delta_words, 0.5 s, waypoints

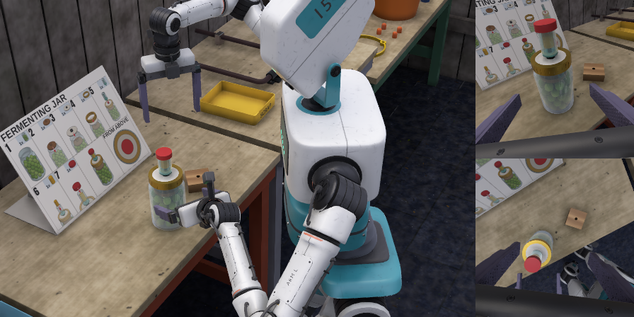R -188 1019 1624, 0 100 0, 93 0 37, 128. L -161 1193 1462, -45 46 77, 86 0 50, 128. Base. Camera 2129, -1 59 81, 100 1 0

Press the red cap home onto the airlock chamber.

done
